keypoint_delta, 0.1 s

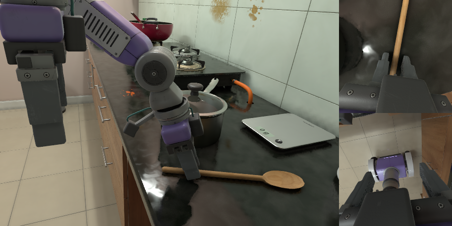R -137 131 260, 0 100 0, 36 0 -93, 94. L 68 309 395, 37 93 -3, -7 0 -100, 28. Camera 328, 3 42 91, 100 -6 0

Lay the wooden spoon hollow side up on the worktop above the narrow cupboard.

L496487499500501502500500502
